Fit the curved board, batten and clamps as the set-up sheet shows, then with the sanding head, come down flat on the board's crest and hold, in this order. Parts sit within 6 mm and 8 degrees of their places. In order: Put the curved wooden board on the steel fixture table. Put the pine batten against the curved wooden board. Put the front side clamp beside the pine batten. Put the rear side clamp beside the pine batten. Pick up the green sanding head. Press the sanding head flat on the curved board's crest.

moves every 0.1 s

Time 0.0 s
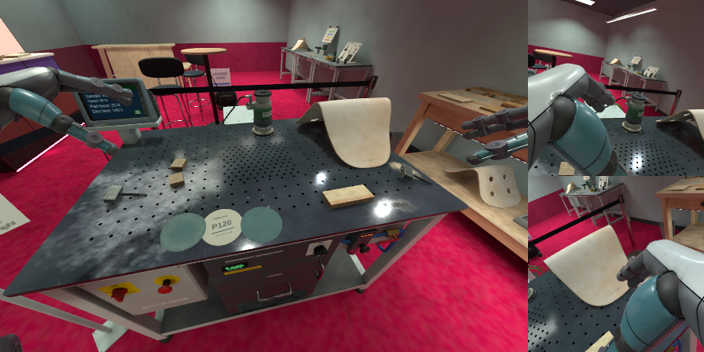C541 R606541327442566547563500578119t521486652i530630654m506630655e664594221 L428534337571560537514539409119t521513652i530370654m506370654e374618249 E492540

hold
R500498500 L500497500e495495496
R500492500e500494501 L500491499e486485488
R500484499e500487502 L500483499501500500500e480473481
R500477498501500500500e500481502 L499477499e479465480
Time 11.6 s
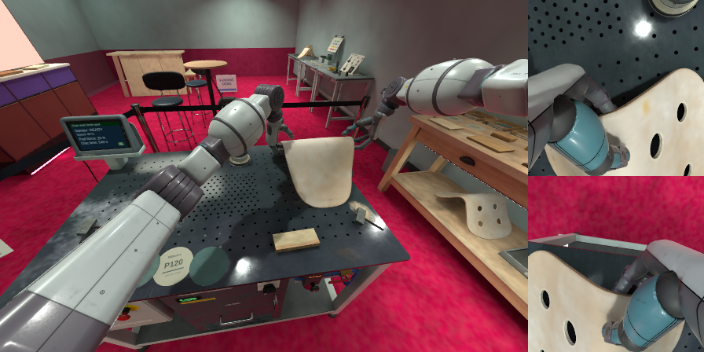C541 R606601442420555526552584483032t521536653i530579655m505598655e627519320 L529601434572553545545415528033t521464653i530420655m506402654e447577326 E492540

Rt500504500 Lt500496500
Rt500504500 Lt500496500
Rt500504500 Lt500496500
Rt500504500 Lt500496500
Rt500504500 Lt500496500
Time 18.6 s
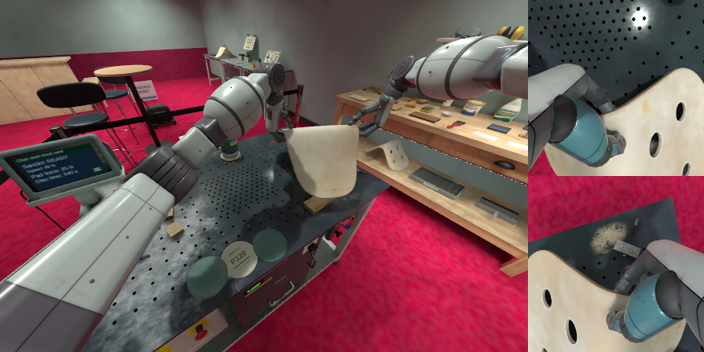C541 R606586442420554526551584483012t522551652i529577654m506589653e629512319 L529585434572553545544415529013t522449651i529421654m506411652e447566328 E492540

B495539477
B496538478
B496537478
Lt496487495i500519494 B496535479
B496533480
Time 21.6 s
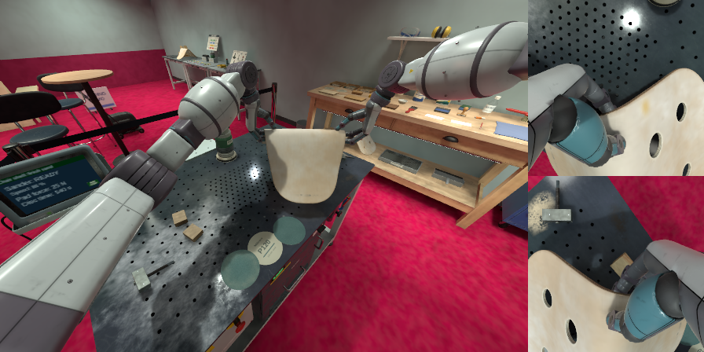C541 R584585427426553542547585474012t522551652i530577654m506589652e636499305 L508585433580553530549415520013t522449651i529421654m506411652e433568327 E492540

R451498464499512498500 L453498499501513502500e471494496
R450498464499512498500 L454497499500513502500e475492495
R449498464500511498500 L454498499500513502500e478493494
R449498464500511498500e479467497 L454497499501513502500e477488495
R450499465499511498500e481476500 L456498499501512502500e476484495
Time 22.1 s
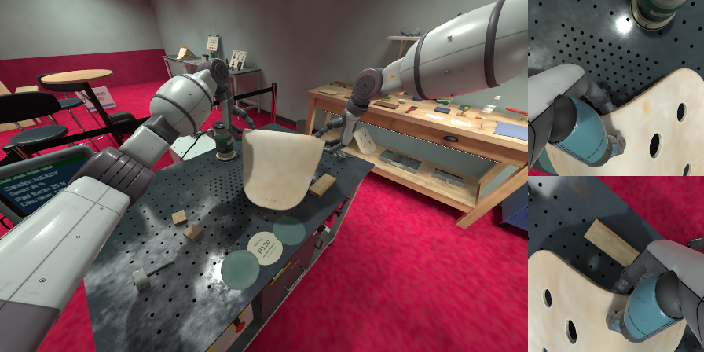C541 R559585410437553557540585466012t522551652i530577654m506589652e631483300 L486585432584553512552415508013t522449652i529421654m506411652e421564324 E492540

R458500471499509499500e485486503 L464499499501510502500e479485496
R468500479499507499500e489493504 L472499500501508502500e487489497
R475500483499506498500e493499505 L477499499501506502500e491494498
R476499484499505498500e496503506 L479498500501506502500e493494498
R475500483499505498500e497506508 L478498499501506502500e493494499
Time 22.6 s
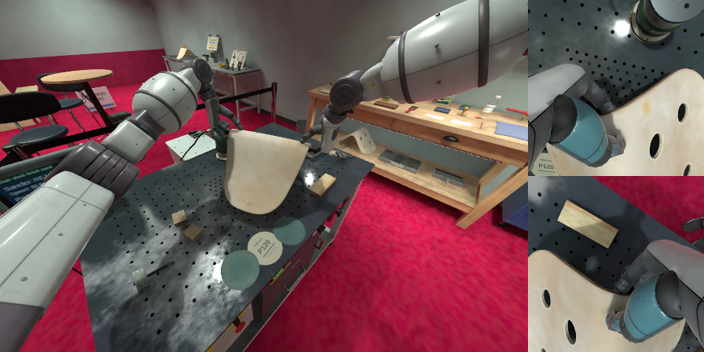C541 R542585400444553564535585461012t522550652i530576654m506589652e626479301 L473585431585553502553415502013t522450652i529422654m506411652e414560323 E492540

R474500483499505498500e498509509 L477499499501506502500e494494499
R473499483499506499500e498510510 L477498499501506502500e495493499
R474499484499506499500e497512511 L478498500501506502500e496492499
R474501483499506498500e497514513 L479499500501506502500e497492499
R474500484500506498500e495514515 L479499499501506502500e496494499
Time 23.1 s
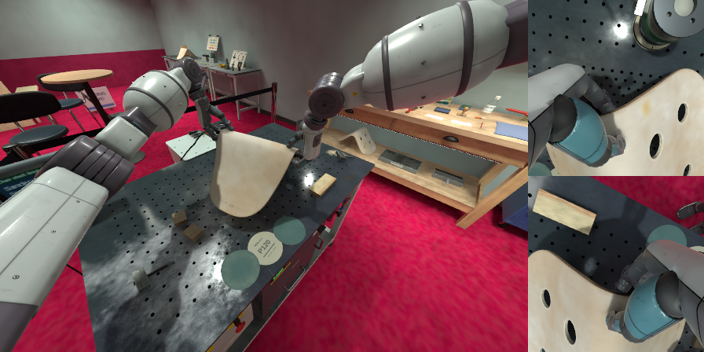C541 R528586393451553570531585457012t522550652i530576654m506589652e625485306 L463586431584553492553415497013t521450652i529422654m506411652e413557323 E492540

R474500484500506498500e490509514 L478498499501506502500e496493499
R472500483499506499500e488511516 L477498499502507502500e496493499
R462501479499508499500e483517523 L471500499502508502500e497490500
R455503475499509498500e477523529 L467502498501510502500e499489499
R458509476499508498500e476528530 L469508498501509502500e498494498
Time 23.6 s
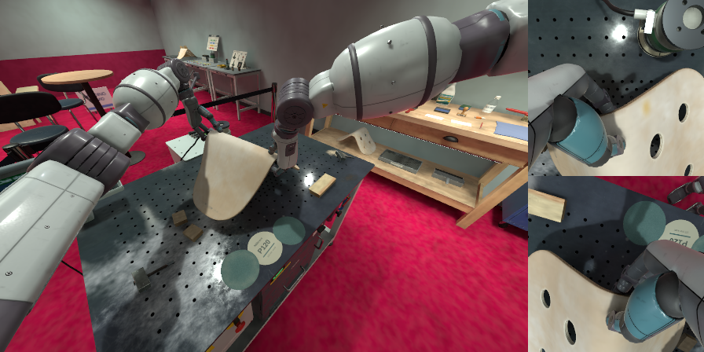C541 R509587383461553576525585453012t522550652i530576654m506589652e618492316 L450587429582553481552415489013t522450652i529422654m506411652e412553324 E492540

R468515482499506499500e479524525 L475514498501506502500e495501497
R483520489 L484519497502503502500e491509496
R493522492500501499500 L491520497e490513494
R499518494 L496516497e492512495
R501512495499500498500 L497512498e494508497
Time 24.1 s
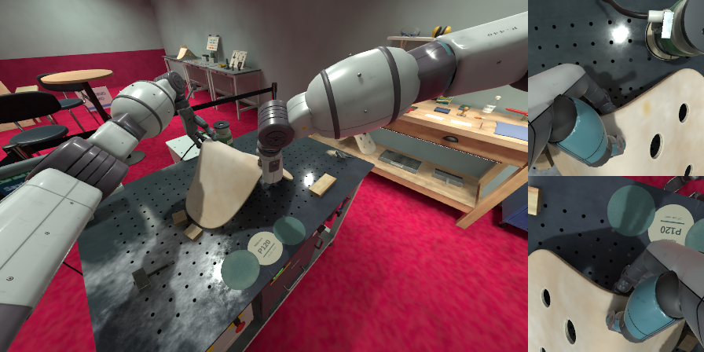C541 R502597379464552577522585453012t522550652i530576654m506589652e610500325 L444596428581554478552416487013t521450652i529422654m506411652e410557322 E492540

R502505498 Le496504498
L497501500
hold
hold
L499498501
R503500498 L499499501501500501500
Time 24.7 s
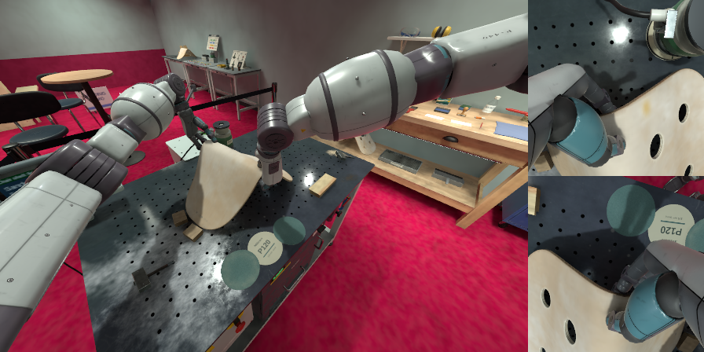C541 R502598379464552577522585453012t522550652i530576654m506589652e610501325 L444598427581554478552416487013t521450652i529422654m506411652e409558322 E492540

R502502498 L498501501
R501504497498501498500 L498504500501501501500
R500506496 L497508500
R499506496 L496508499
R499504495499501498500 L495505498
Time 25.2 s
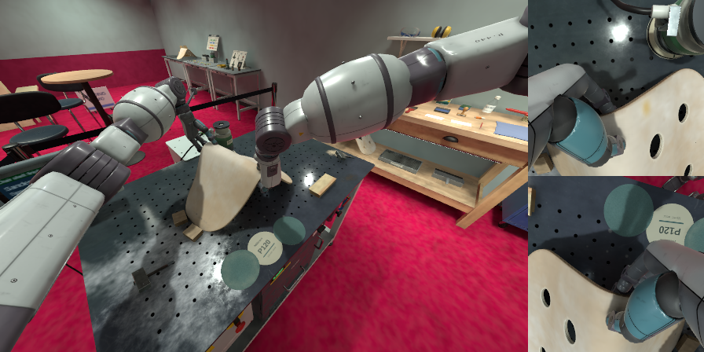C541 R501601378465553577522585452012t522550652i530576654m506589652e608502326 L444601427582553476551415487013t521450652i529422654m506411652e410560322 E492540

R499502495 L495501498
R499502495 L495501498
R499502497 L495501498501501502500
hold
L496501499501500501500
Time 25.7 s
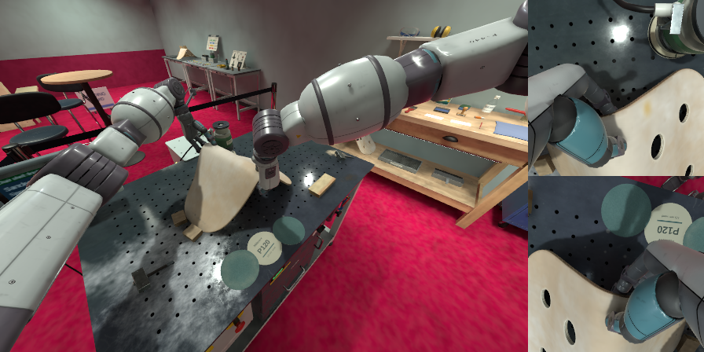C541 R500601377466553578522585452013t522549652i530575654m506589652e606502327 L442601426581553476552415486014t522452652i530424654m506411652e408560321 E492540

hold
hold
hold
hold
R499499499501500499500 L498499499500500501500
hold
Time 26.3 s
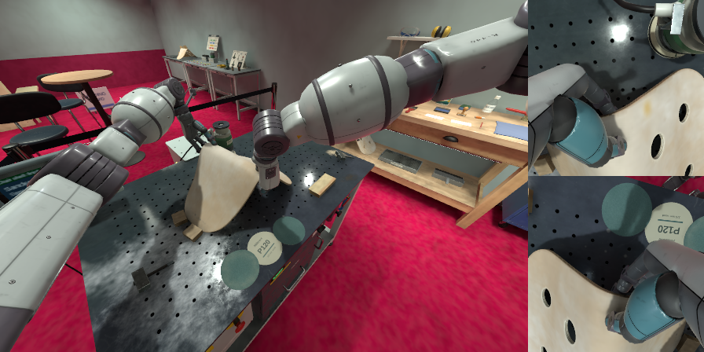C541 R500601377465552578521586453012t523549652i530575654m506589652e606501327 L443601426581553475551415486014t522452652i530424654m506411652e408560321 E492540

L498499499
hold
R499498498501500499500 L499498499
hold
L499499499500501501500
hold
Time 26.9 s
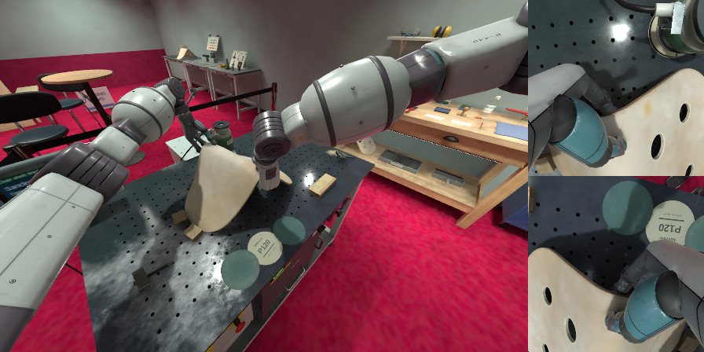C541 R500600376465550579521586454012t523549652i530575654m506589652e607501327 L443600426581553475551415487014t522452652i530424654m506411652e409559322 E492540

R500500500
hold
R499498498501500499500 L499498499
hold
hold
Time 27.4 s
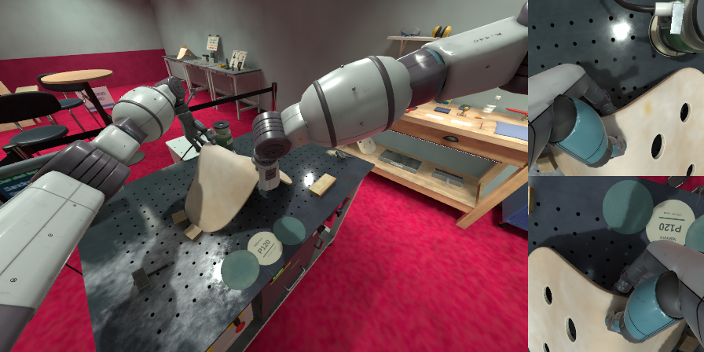C541 R500600376465549580521587455012t523549652i530575654m506589652e607501326 L443600426581553474551415487014t522451652i530424654m506411652e410559322 E492540

hold
L500500500500501501500
hold
R500500500499500500500t500508497i499490496 L500501500501500500500t498491497i500510497
R500500500t500501500i500499500 Lt500499500i500501500
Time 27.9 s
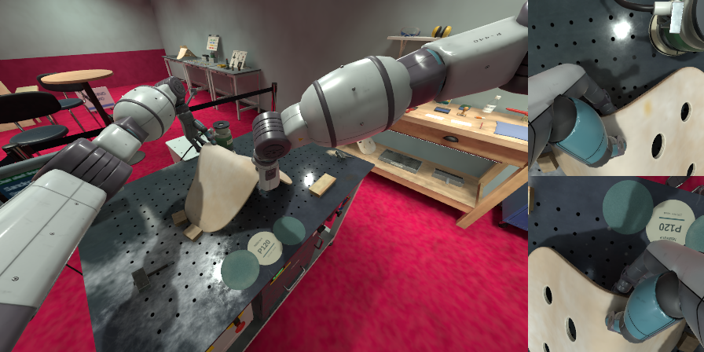C541 R500600376465549580520587455012t523549652i530575654m506589652e607501326 L443600426581552474551415487014t522451652i530424654m506411652e411558322 E492540

Rt500499500i500501500m500501500 Lt500501500i500499500m500499500
hold
Rt499499500i500499499m500502500 Lt499501500i500501499m500498500
Rt500498500i500499499 L500499499t499502500i500501499m500498500
Rt500495500i500503499m500505500 Lt499505500i500497499m500495500
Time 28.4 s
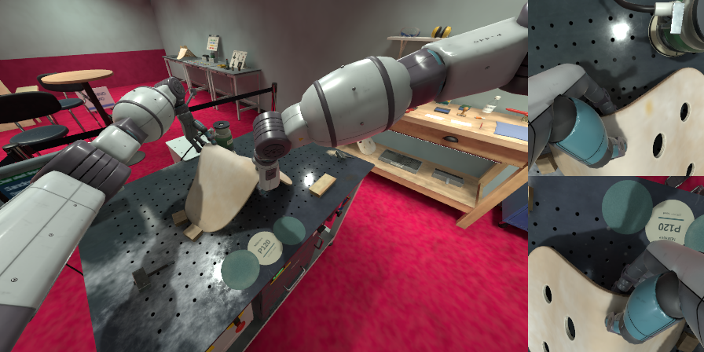C541 R500600376465550579521587455017t523548652i530578654m506591652e607501327 L443600426581552474551415487018t522453652i530420654m506409652e410559322 E492540

Rt499486501i500510500m499511501 Lt499514500i500492500m500491501
Rt499480501i499515500m499516502 Lt500520501i500486501m500488502
Rt499480501i499515501m499517502 Lt500520501i500487501m500487502
Rt500483500i500511500m500512501 Lt500517500i500489500m500487500
Rt500487500i500507500m500507500 Lt500512500i500493500m500491500
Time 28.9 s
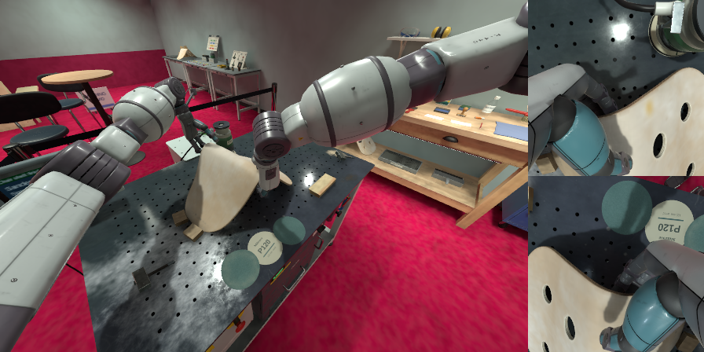C541 R500600376465550579521587455060t522524653i530596655m505611655e607501327 L443600426581553474551415486058t521477653i530404655m506392654e410559322 E492540

Rm500502500
Rm500499500 Li500498500m500499500
R501500499499500499500m500498500 L498500500500499500500m500501500
R502501498496500498500m500497500 L495500501501498500500m500502500
R503499495495500498500m500497500 L491499502502498500500m500503500
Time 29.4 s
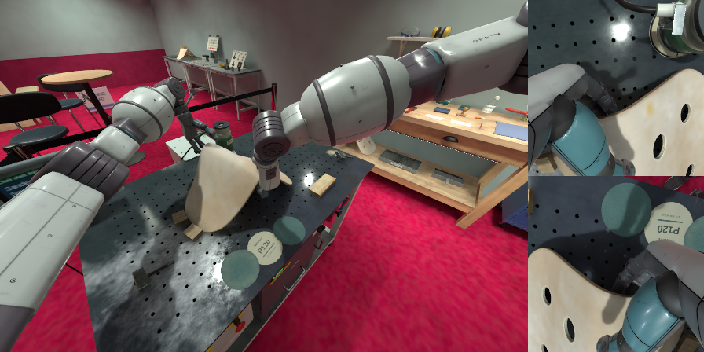C541 R500600376466552578522585453070t522516653i530600654m506612654e607501327 L442600426581553475551415487069t521484653i530400655m506388654e409559322 E492540

R504495491m500497500 L488495503m500503500
R506491487m500497500 L485491504m500503500
R508489485m500497500 L485488504m500503500
R508487485m500497500 L486487504m500503500
R506483488m500497500 L488483504m500503500
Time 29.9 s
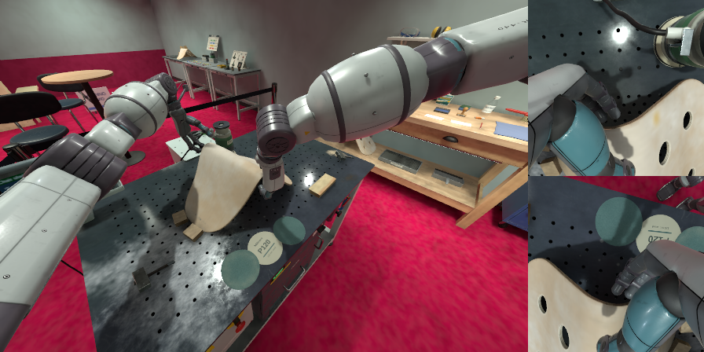C541 R503596370466554577522584451067t522516653i530600654m506607655e610498324 L435596428582553477551415486067t521484653i530400655m506393654e410555323 E492540

R504478490 L490478504m500503500
R503474493m500497500e509490490 L492474502m500503500
R502475495m500497500 L494475501m500503500
R501480497m500497500 L497480501m500503500
R500488499m500497500 L499488501m500503500
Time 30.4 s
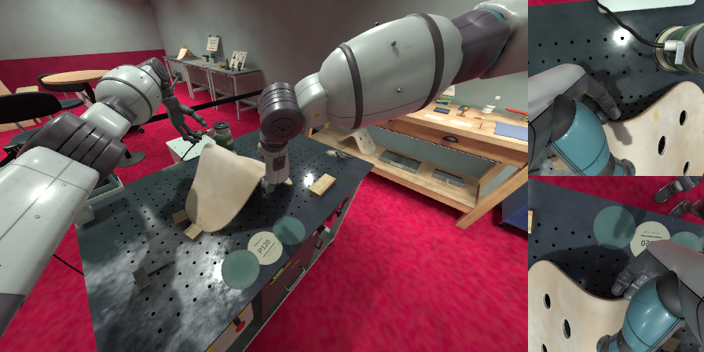C540 R504585367466554577522584450065t522516653i530600654m506603655e614493319 L431585430582553477551415486065t521484653i530400655m506398654e413545325 E492540

R500495500
Rm500498500
hold
hold
hold
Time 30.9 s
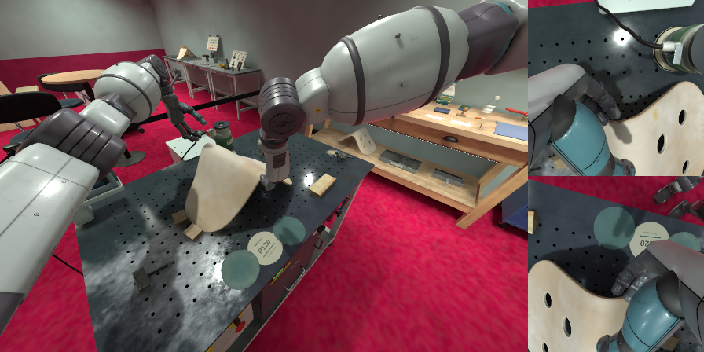C541 R505584366466554577522584450064t522516653i530600654m506600655e615492318 L431584430582553477551415486064t521484653i530400655m506399654e414544325 E492540

hold
hold
L500500500 B500499501
B500497502
B501495503
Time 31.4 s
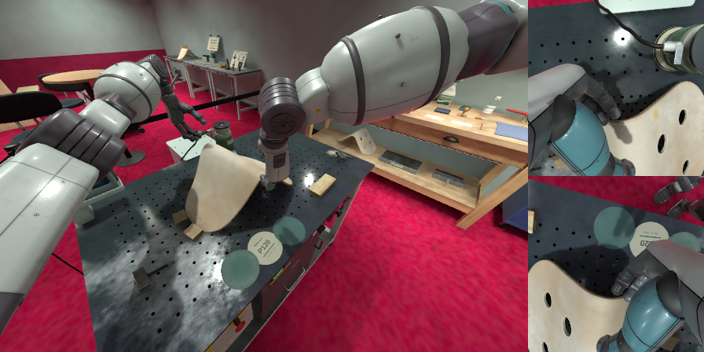C541 R505584366466554577522584450064t522516653i530600654m506600655e615492318 L431584430582553477551415486064t521484653i530400655m506399654e414544325 E492540

B501493503
B501491504
B501489505
B501487506
B502486507
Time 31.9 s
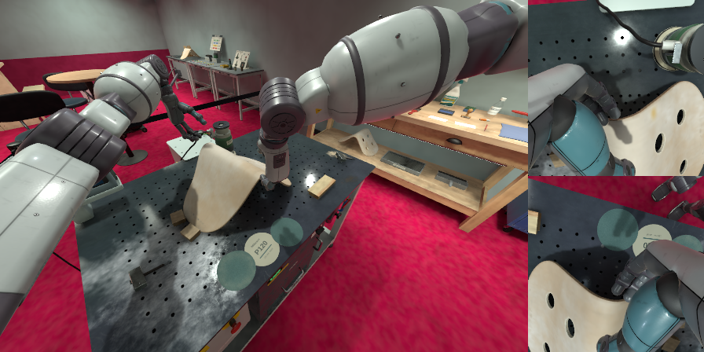C541 R505584366466554577522584450064t522516653i530600654m506600655e614492318 L431584430582553477551415486064t521484653i530400655m506399654e413544325 E492540

L500500500 B502484508
B502482509
B502480509
B503479510
B503477511
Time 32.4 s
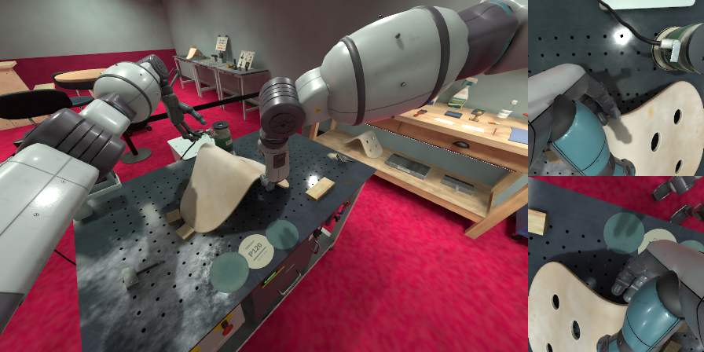C541 R504584366466554577522584450064t522516653i530600654m506600655e614492318 L431584430582553477551415486064t521484653i530400655m506399654e413544325 E492540

B503476512
B503474513
B503473513
B503471514
B504469514
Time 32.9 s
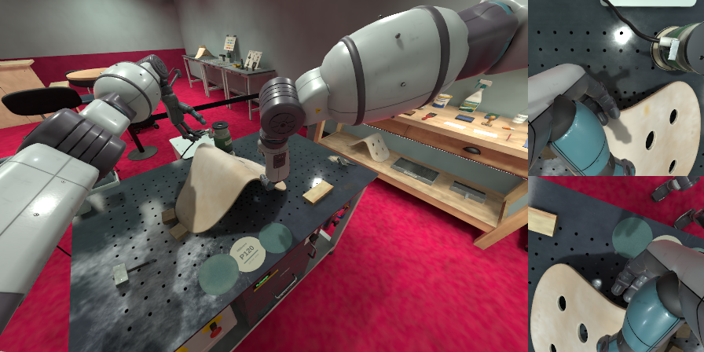C541 R505584366466554577522584450064t522516653i530600654m506600655e614492318 L431584430582553477551415486064t521484653i530400655m506399654e413544325 E492540

B504468515
B504467516
B504466517
B505464517
B505463518
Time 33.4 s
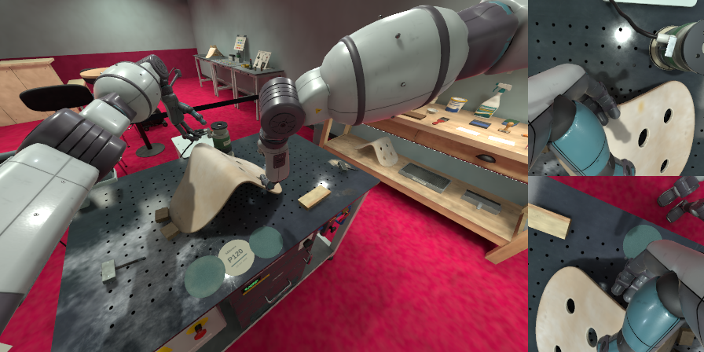C540 R505584366466554577522584450064t522516653i530600654m506600655e613492318 L431584430582553477551415486064t521484653i530400655m506399654e413544325 E492540

B505463518
B505462519
B505461519
B505459520
B505459520
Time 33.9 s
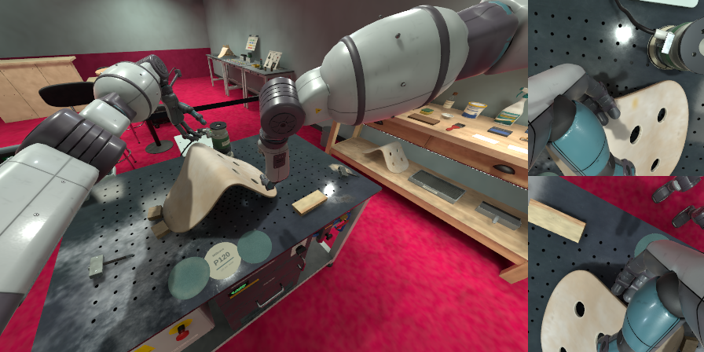C541 R505584366466554577522584450064t522516653i530600654m506600655e613492317 L431584430582553477551415486064t521484653i530400655m506399654e413544325 E492540

B505458520
B505458520
B506457521
B506457521
B506456521
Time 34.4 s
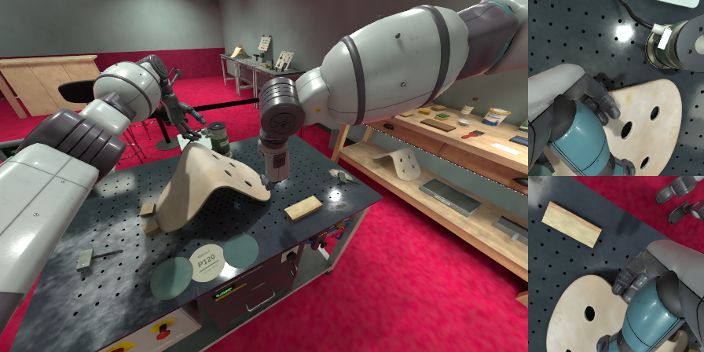C541 R504584366466554577522584450064t522516653i530600654m506600655e613492317 L431584430582553477551415486064t521484653i530400655m506399654e412544325 E492540

B506456521
B506456521
B506456522
B505456522
B505455522
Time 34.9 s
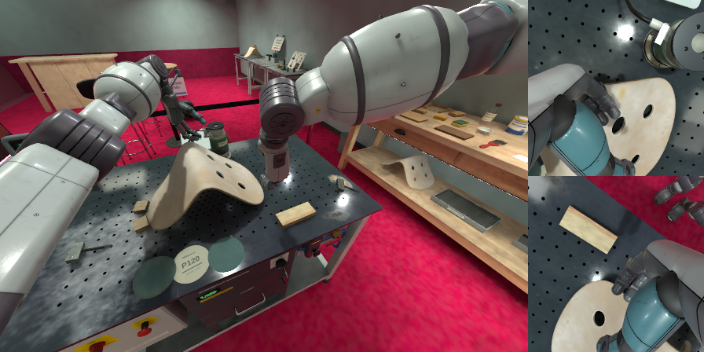C541 R504584366466554577522584450064t522516653i530600654m506600655e613492317 L431584430582553477551415486064t521484653i530400655m506399654e412544325 E492540

B505455521
B506456521
B506457521
B506457521
B506457521
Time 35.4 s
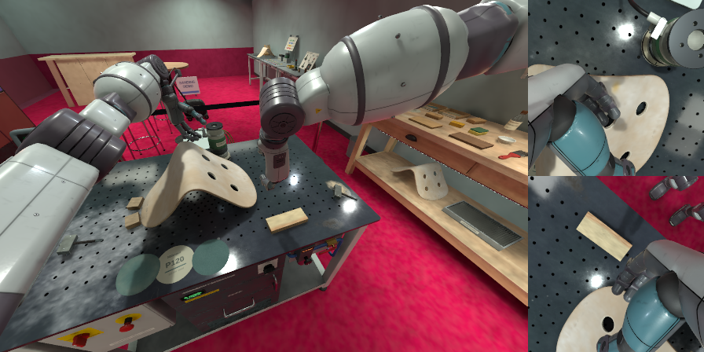C541 R505584366466554577522584450064t522516653i530600654m506600655e613492317 L431584430582553477551415486064t521484653i530400655m506399654e412544325 E492540

B506457521
B505458520
B505458520
B505459519
B505460519
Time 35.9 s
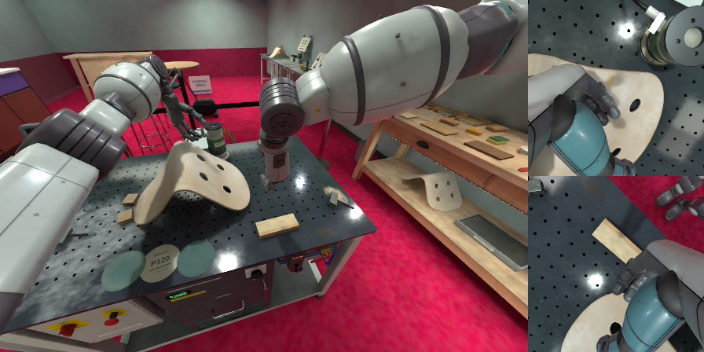C540 R504584366466554577522584450064t522516653i530600654m506600655e613492317 L431584430582553477551415486064t521484653i530400655m506399654e412544325 E492540

B505461519
B505462519
B505463518
B504464517
B504465517
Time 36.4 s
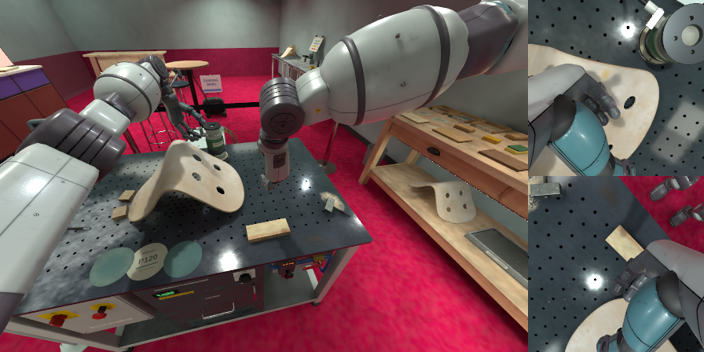C541 R504584366466554577522584450064t522516653i530600654m506600655e613492317 L431584430582553477551415486064t521484653i530400655m506399654e413544325 E492540

B504467517
B504468516
B504469515
B504470514
B504472513
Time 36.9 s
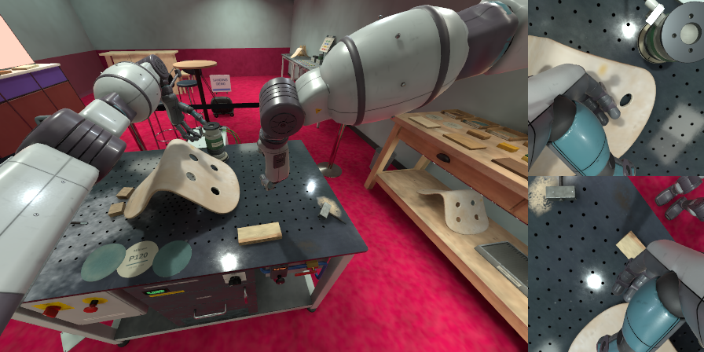C541 R504584366466554577522584450064t522516653i530600654m506600655e613492318 L431584430582553477551415486064t521484653i530400655m506399654e413544325 E492540

B503473513
B503475512
B503476512
B503478511
B502479510
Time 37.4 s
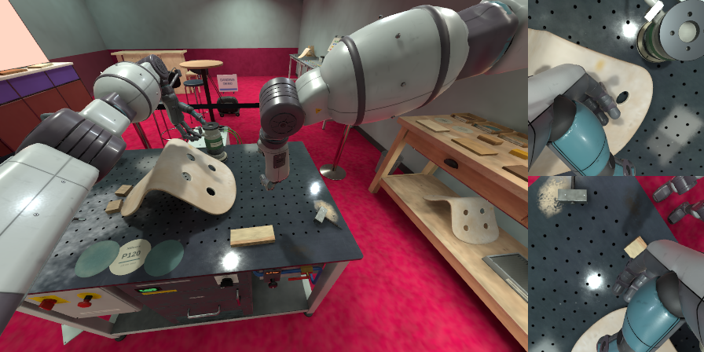C541 R504584366466554577522584450064t522516653i530600654m506600655e614492318 L431584430582553477551415486064t521484653i530400655m506399654e413544325 E492540

B502481509
B502483508
B502485507
B502487506
B501489506
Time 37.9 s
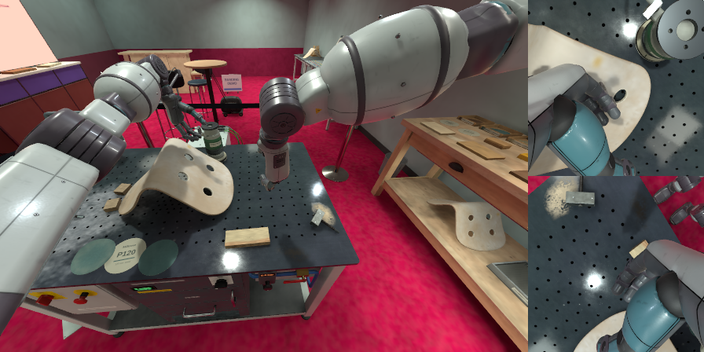C541 R504584366466554577522584450064t522516653i530600654m506600655e614492318 L431584430582553477551415486064t521484653i530400655m506399654e413544325 E492540

B501490505
B501492504
B501494503
B500496502
hold
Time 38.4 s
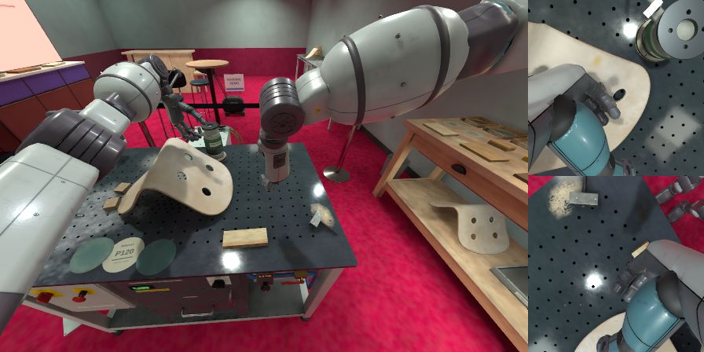C541 R504584366466554577522584450064t522516653i530600654m506600655e614492318 L431584430582553477551415486064t521484653i530400655m506399654e413544325 E492540

hold
hold
E509500
E531500
E561500
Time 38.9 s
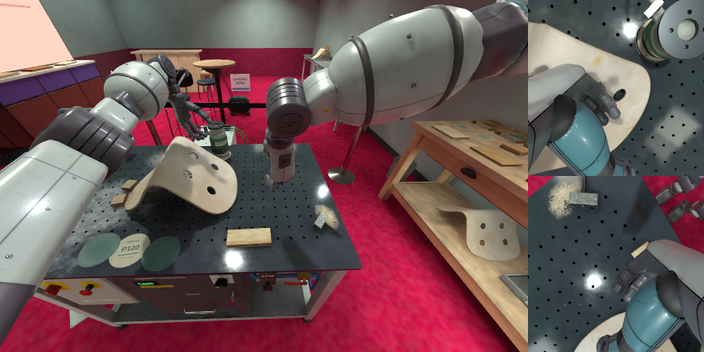C541 R512584366471554579520584449064t522516653i530600654m506600655e619492312 L443584434580553472550415483064t521484653i530400655m506399654e419544330 E495540

E582500
E582500
E559500
hold
hold
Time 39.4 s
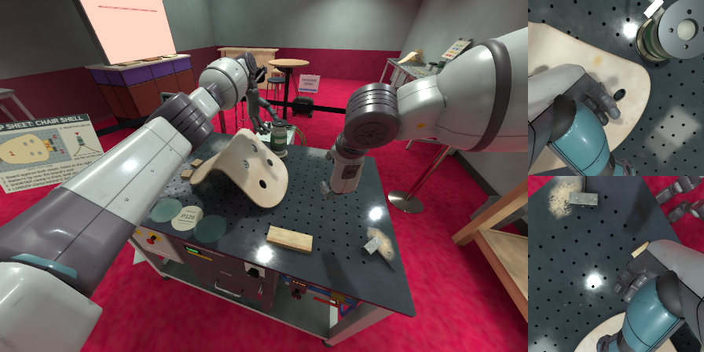C541 R555584356497554584502584446064t522516653i530600654m506600655e639492271 L510584442567553448542415468064t521484653i530400655m506399654e455544351 E514540

hold
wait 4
Lt500503501i499496501m500505499
Lt500511501i497488501m500524487
Lt500521500i494478500m501541464
Lt500524498i493478498m502537453
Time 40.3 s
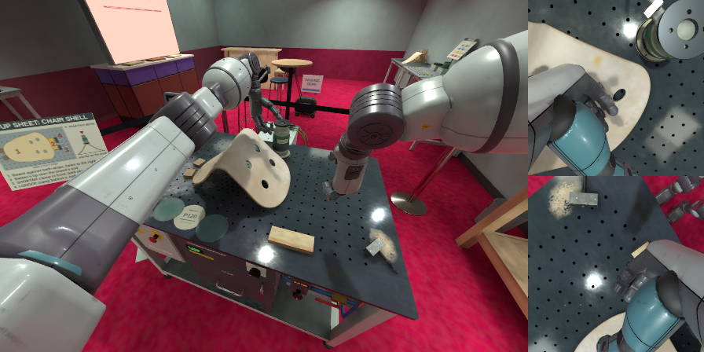C541 R556584356498554584502584446064t522516653i530600654m506600655e640492270 L512584442567553448542415468068t521495654i527387656m506426639e456544352 E514540

Lt500519497i495487498m502520456
Lt500510498i497493498m501506478
Li499497499m501503491
Lm500500495
Lt500494501i500501500
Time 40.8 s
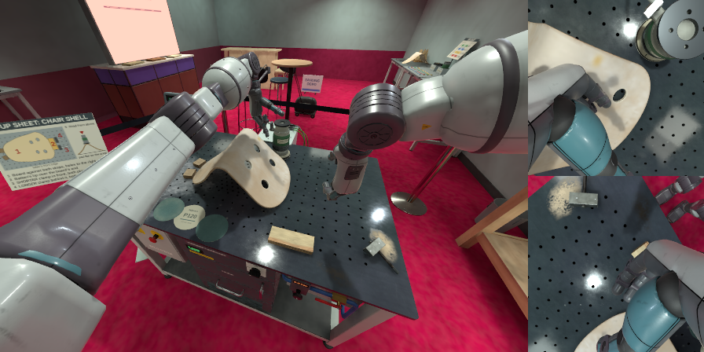C541 R556584356498554584502584446064t522516653i530600654m506600655e640492270 L512584442567553448542415468085t521514652i521371653m509447595e456544352 E514540

R503499498500502502500 L501501496501501500500t500490501i500504501
R506497495500504504500 L501502490503502500500t500492501i500507501
R512494490499508507500 L501504483505504499500t500497501i500506502
R516492486499512510500 L501505478507506499500t500492501i500512502m500500498
R520490483499515513500 L501506472508507498500t500499500i500502500m501500500
